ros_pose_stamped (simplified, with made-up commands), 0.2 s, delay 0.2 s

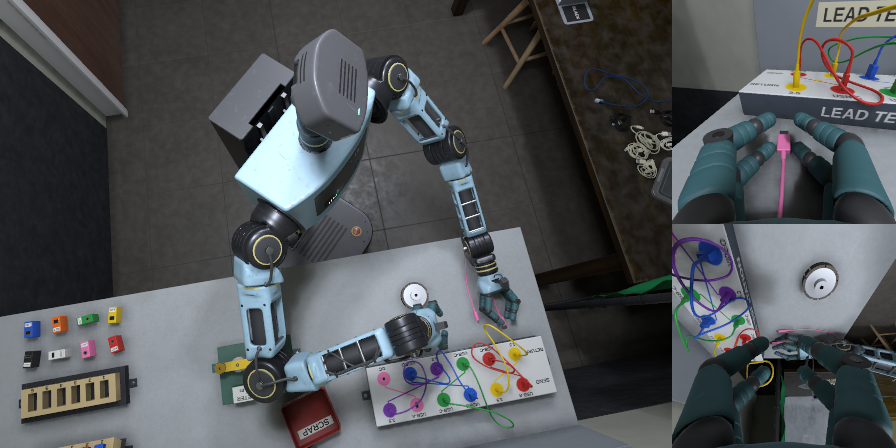R 486 -145 216, 34 33 -88, -70 71 0, 29, tips 19 -23 131, 19 23 131, -19 23 131, -19 -24 131. L 679 11 26, 78 -59 -20, -60 -80 0, 17, tips 19 17 131, 19 -16 130, -19 -17 131, -19 17 131. Base. Camera 290 -283 1209, -14 21 -97, 83 56 0
right_pose: {position: {x: 0.4864, y: -0.1448, z: 0.2163}, orientation: {x: -0.370, y: 0.897, z: 0.092, w: 0.226}}
right_gripper: {position: 0.0295}
right_thumb: {thumb_x: 0.0185, thumb_y: -0.0229, thumb_z: 0.1311}
right_index: {index_x: 0.0186, index_y: 0.0228, index_z: 0.1310}
right_middle: {middle_x: -0.0186, middle_y: 0.0231, middle_z: 0.1306}
right_ring: {ring_x: -0.0186, ring_y: -0.0237, ring_z: 0.1305}
left_pose: {position: {x: 0.6785, y: 0.0115, z: 0.0258}, orientation: {x: 0.736, y: -0.245, z: 0.599, w: 0.199}}
left_gripper: {position: 0.0172}
left_thumb: {thumb_x: 0.0186, thumb_y: 0.0175, thumb_z: 0.1306}
left_index: {index_x: 0.0186, index_y: -0.0159, index_z: 0.1302}
left_middle: {middle_x: -0.0186, middle_y: -0.0170, middle_z: 0.1308}
left_ring: {ring_x: -0.0186, ring_y: 0.0169, ring_z: 0.1308}
base: {forward: 0.0000, left: 0.0000, turn_left: 0.000}

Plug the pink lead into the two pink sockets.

right_pose: {position: {x: 0.4871, y: -0.1448, z: 0.2159}, orientation: {x: -0.370, y: 0.897, z: 0.092, w: 0.224}}
right_gripper: {position: 0.0299}
right_thumb: {thumb_x: 0.0185, thumb_y: -0.0226, thumb_z: 0.1311}
right_index: {index_x: 0.0186, index_y: 0.0234, index_z: 0.1309}
right_middle: {middle_x: -0.0186, middle_y: 0.0236, middle_z: 0.1307}
right_ring: {ring_x: -0.0186, ring_y: -0.0236, ring_z: 0.1306}
left_pose: {position: {x: 0.6789, y: 0.0118, z: 0.0233}, orientation: {x: 0.737, y: -0.245, z: 0.598, w: 0.198}}
left_gripper: {position: 0.0122}
left_thumb: {thumb_x: 0.0186, thumb_y: 0.0143, thumb_z: 0.1307}
left_index: {index_x: 0.0186, index_y: -0.0130, index_z: 0.1312}
left_middle: {middle_x: -0.0186, middle_y: -0.0133, middle_z: 0.1317}
left_ring: {ring_x: -0.0186, ring_y: 0.0130, ring_z: 0.1317}
base: {forward: 0.0002, left: 0.0001, turn_left: 0.000}
